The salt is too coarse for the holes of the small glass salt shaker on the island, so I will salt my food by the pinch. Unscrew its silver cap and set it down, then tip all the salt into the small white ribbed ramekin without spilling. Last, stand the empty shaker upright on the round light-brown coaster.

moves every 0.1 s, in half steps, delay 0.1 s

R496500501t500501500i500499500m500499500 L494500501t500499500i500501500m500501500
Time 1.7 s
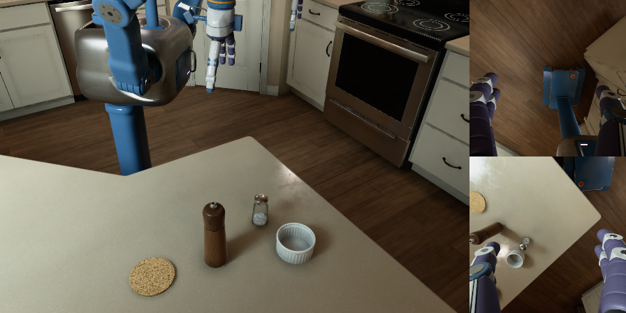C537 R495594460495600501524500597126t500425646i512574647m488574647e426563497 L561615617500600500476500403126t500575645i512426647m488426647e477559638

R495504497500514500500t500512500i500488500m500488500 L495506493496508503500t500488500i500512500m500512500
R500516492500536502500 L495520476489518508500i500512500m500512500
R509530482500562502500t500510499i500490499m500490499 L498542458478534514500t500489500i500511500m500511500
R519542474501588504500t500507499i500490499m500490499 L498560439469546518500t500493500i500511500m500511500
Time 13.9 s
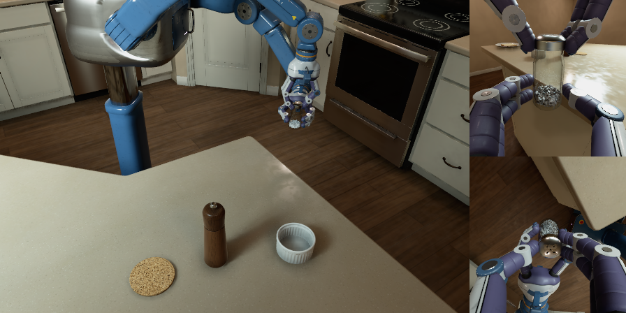C537 R553644512497600500400497499024t500481644i512521646m488523646e481544529 L552660514476510403403500524035t500526646i512475647m488474647e513596602

Lt500464482i500527489m500528489
Lt500466483
R494498503500498500500 Lt500466483i500527489m500529489
R494498503500488500500
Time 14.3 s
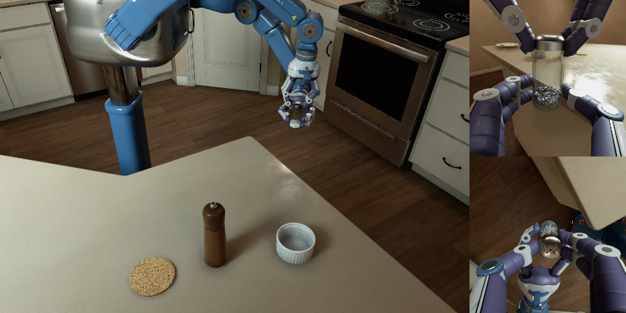C537 R553644512497600500400497499024t500481644i512521646m488523646e481544529 L553660514476510403403500524032t500524645i512476647m488475647e513596602

R494498503500478500500 L487496505500502502500
R494498503500462500500
R494498503500450500500
R494500503500444500500
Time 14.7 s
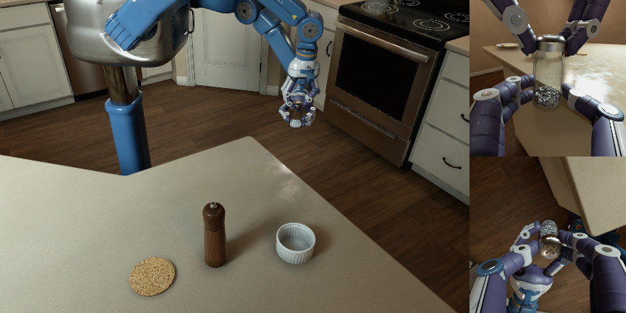C537 R554644512497600499403497477023t500481644i512521646m488522646e481544529 L553659513477510403403501523032t500526646i512477646m488476646e513596602

R493502503500444500500 L481502508i500524491m500526491
R493502505500448500500
R495500505500456500500
R494500503500472500500 Lt500464481
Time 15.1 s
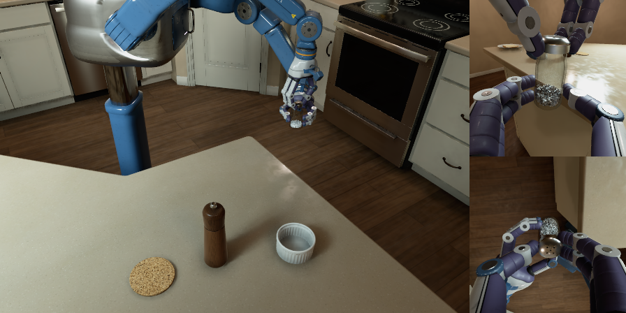C537 R553643513498600497416496446023t500481644i512521646m488522646e480543530 L554659513477510403403502523031t500526646i512479645m488476645e513596602

R494502503502486500500
hold
hold
R494502503500486502500
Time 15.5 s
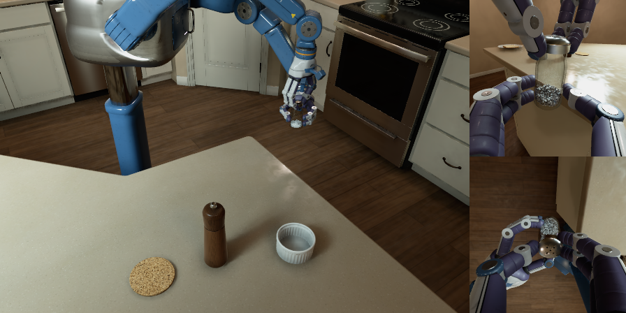C537 R553643513498600497419497442023t500481644i512521646m488522646e480543530 L554659513477510403403502523031t500526646i512479645m488476645e513596602

R494502503500476502500
R494502503501464504500 Lt500464482i500522493
R495502505501458504500
R495502505500460502500
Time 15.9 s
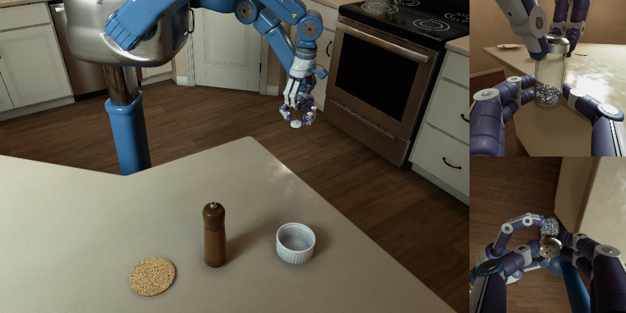C537 R553644513496600496432495426023t500481645i512520645m488522646e481544531 L553659514476510403403501524031t500524645i512477646m488475646e513596602

R494502503500468502500 Li500525491m500527490
R494500503500480502500
hold
hold
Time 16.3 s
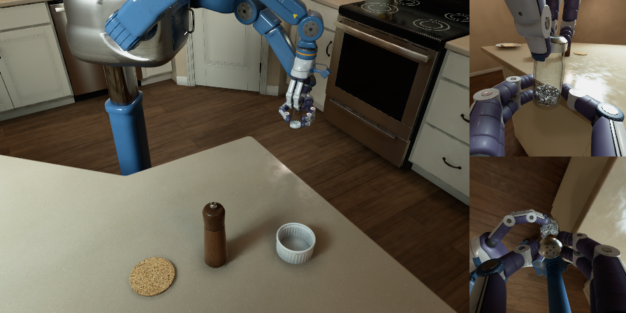C537 R553644513495600495445494417023t500481645i512520645m488522646e481544531 L553660514476510403403500524031t500524645i512476646m488475646e513596602

R494498503500472502500
R495496505501440504500
R495496505501412506500
R495496505502396508500 Lt500467483i500526489m500528489
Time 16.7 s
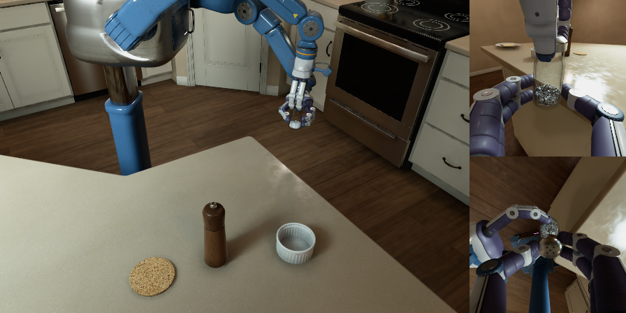C537 R553644513494600494478493403023t500481645i512520645m488522646e482545532 L553660514476510403403500524031t500524645i512476646m488475646e513596602

R493496505502390508500
R493496503502388508500
R493496503502388508500
R493494503502388508500t500530485m500472488
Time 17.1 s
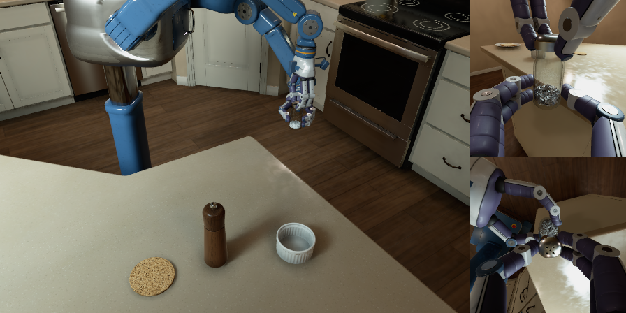C537 R552644513495599490545494411023t500481645i512520645m488522646e481544534 L553660514476510403403500524031t500524644i512476646m488475646e513596602

R492494502502388508500
R494496501502388508500
R494496501502388508500
R494494499500386508500
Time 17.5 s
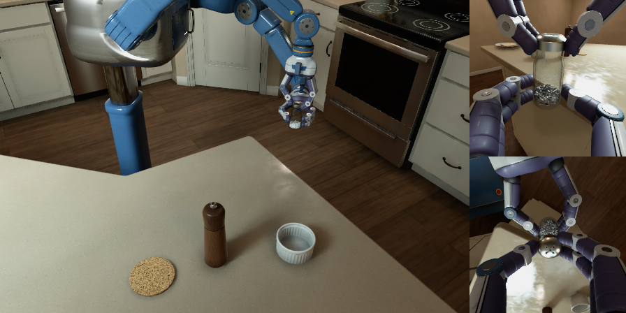C537 R552644513498599488598499479024t500481645i512520645m488522646e480542536 L553660514476510403403500524031t500524644i512476646m488475646e513596602

R496494499500388508500
R496494499500388508500
R496494499502388508500
R496494499502386508500
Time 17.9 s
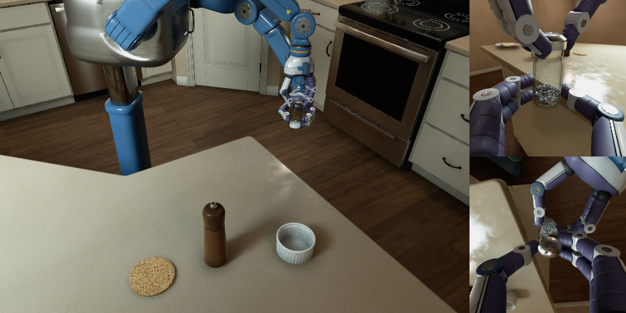C537 R552644513502599488583505555024t500481645i512520645m488522646e478540535 L553660514476510403403500524031t500524644i512476646m488475646e513596602

R498494498500388508500
R498494498500388508500
R498494500500388508500
R500492500502388508500
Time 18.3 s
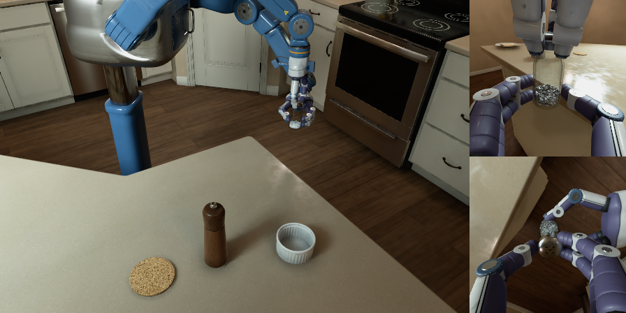C537 R552643512504599491528508596024t500481645i512520645m488522646e478540534 L553660514476510403403500524031t500524644i512476646m488475646e513596602

R500492500502388508500
R500490500501388506500
R498490502501402506500
R496492503499422506500
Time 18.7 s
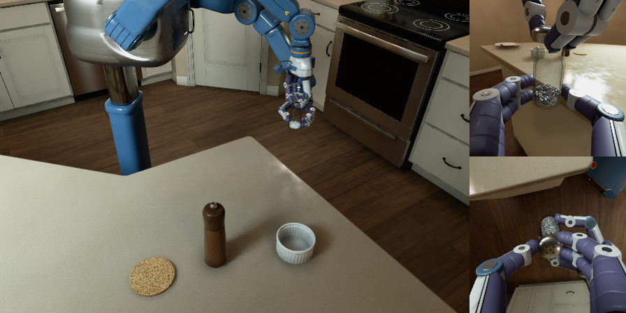C537 R553642512505600495452507588024t500481645i512520645m488522646e477540532 L553660514476510404403500524031t500524644i512476646m488475646e513596602

R496496503498456502500
R496498503500482500500
hold
hold
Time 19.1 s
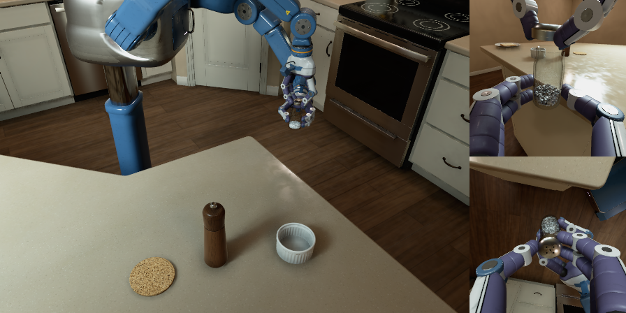C537 R553642512504600496430506571024t500481645i512520645m488522646e478540531 L553660514476510404403500524031t500524644i512476646m488475646e513596602

hold
hold
R494498503
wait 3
R489484496500504500500
R479474486500512500500
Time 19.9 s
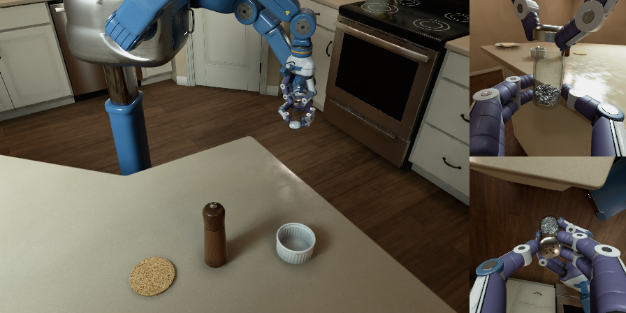C537 R552641512504600496431505572024t500481645i512520645m488522646e477539531 L553660514476510404403500524031t500524644i512476646m488475646e513596602

R456474462500538498500
R436488441502568498500
R425508427504590497500
R424532425504602497500
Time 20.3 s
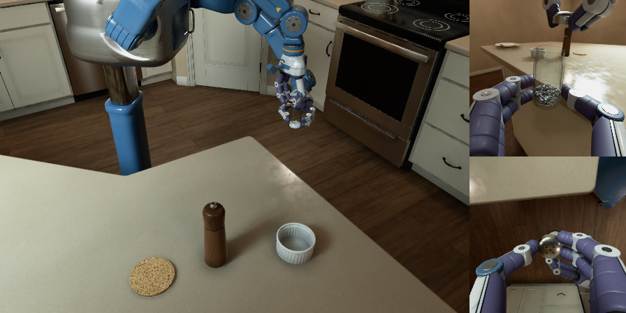C537 R544638503504600496458505591024t500481645i512520645m488522646e471535525 L552660514476510404403500524031t500524644i512476646m488475646e513596602

R431550430502608498500
R437562435502612500500
R442572444502610500500
R447582449500610498500
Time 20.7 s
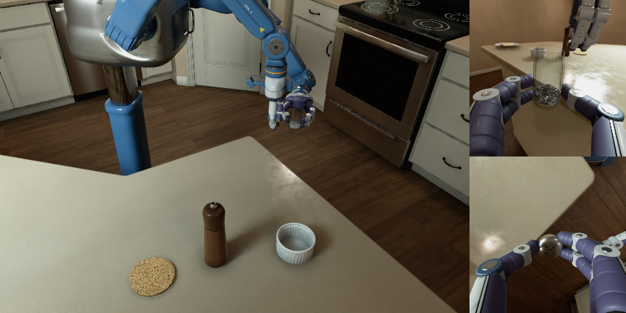C537 R530651488502600497542502591024t500481645i512520645m488522646e465537504 L553660514476510404403500524031t500524644i512476646m488475646e513596602

R455588458500600498500
R461592465500588500500
R471584477500558500500
R483568487498528500500
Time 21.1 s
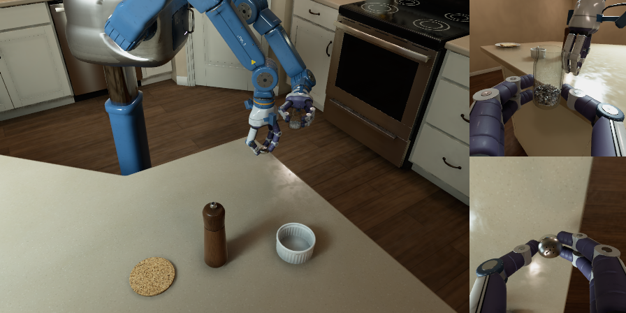C537 R524668482501600497584501555024t500481645i512520645m488522646e466544495 L552660514476510404403500524031t500524644i512476646m488475646e513596602

R489546494498510500500
R489526498
R492510500
R492500500498500498500
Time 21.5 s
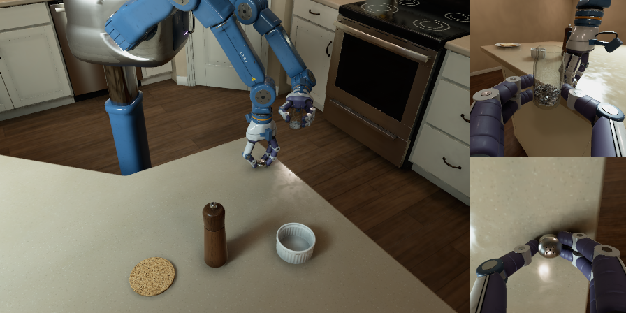C537 R523677481501600497587501549024t500481645i512520645m488522646e471551493 L553660514476510404403500524031t500524644i512476646m488475646e513596602

hold
hold
Rt500524490i500481493m500478492
R491500498t500508497i500493498m500492498
Rt500499500i500501500m500501500
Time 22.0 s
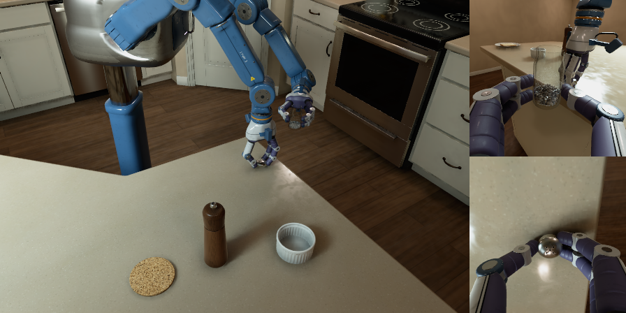C537 R523677481501600496587501549024t500480645i512520645m488522646e470551493 L552660514476510404403500524031t500524644i512476646m488475646e513596602

Rt500497500i500503500m500503500
Rt500496500i500505500m500505500
Rt500482500i500517501m500516500
Rt500479500i500520501m500518500
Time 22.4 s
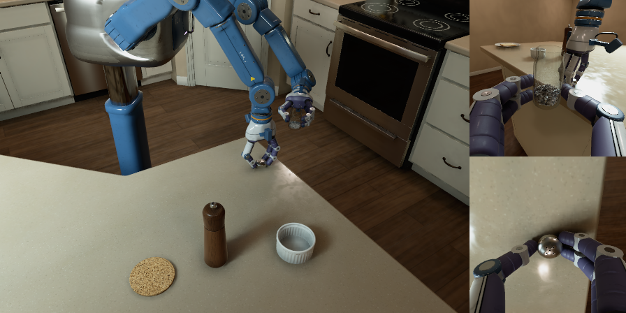C537 R523677481501600496587501549030t500477645i512523645m488526646e470551493 L552660514476510404403500524031t500524644i512476646m488475646e513596602

Rt500480500i500521501m500518500
Rt500492500i500517501m500513500
Rt500501500i500514500
Rt500505500m500496500
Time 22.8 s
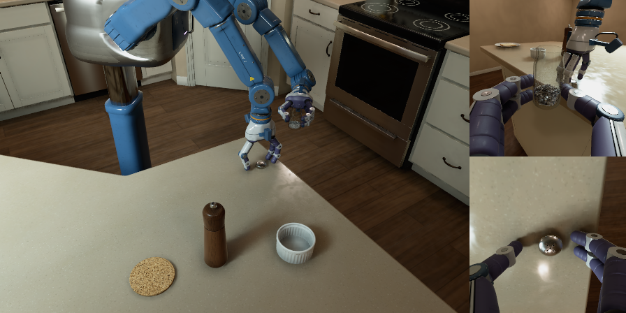C537 R522677481502600497587500549068t500457645i512539646m488545646e470551493 L552660514476510404403500524031t500524644i512476646m488475646e513596602

Ri500508501m500492501
Ri500505501m500491500
Ri500500501m500495500
Ri500496501m500496500
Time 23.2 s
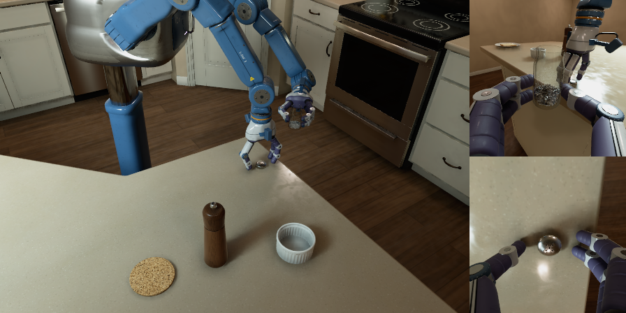C537 R523677481502600497587500549064t500461645i512546646m488539646e470551493 L552660514476510404403500524031t500524644i512476646m488475646e513596602

Ri500495500
Ri500494500
R491500498498500502500
Ri500494501
Rt500507500i500494501m500494500
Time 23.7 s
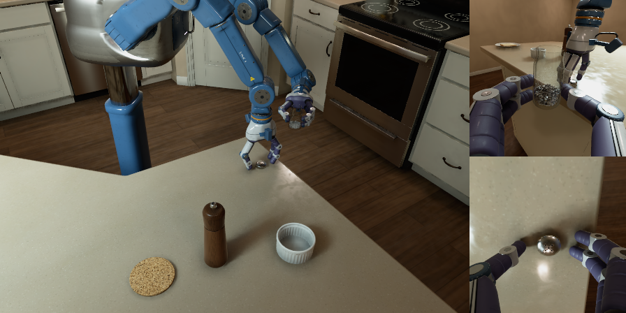C537 R523677481502600497587500549062t500462645i512543646m488537647e470551493 L553660514476510404403500524031t500524644i512476646m488475646e513596602

Rt500518497i500487499m500486498
Rt500523495i500481498m500482497
Rt500493501i500495500m500505500
R491490498
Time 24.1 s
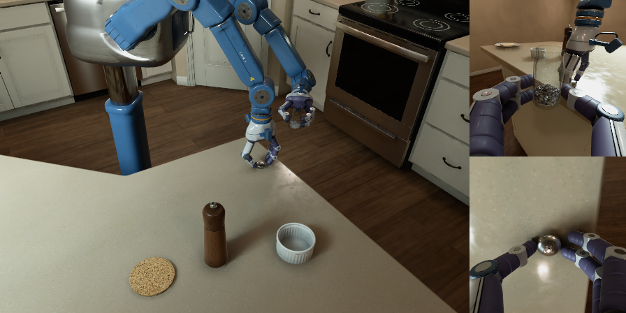C537 R523677481502600497587500549033t500478643i512531645m488525645e470551493 L553660514476510404403500524031t500524644i512476646m488475646e513596602

R491478498500502500500t500482503i500506502m500513502
R490462502507516495500t500493500
R487454505516534489500t500498500m500502500
R483454507523550481500
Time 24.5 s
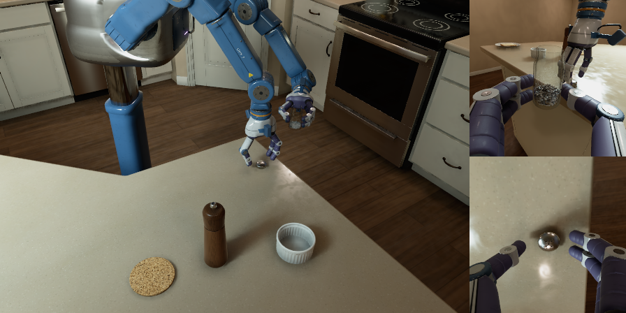C537 R523671482506600502592494539059t500461645i512537647m488537647e464548490 L553660514476510404403500524031t500524644i512476646m488475646e513596602

R480462510530562476500t500501500
R478468512534566473500
R474472515530560476500
R473476519523548481500
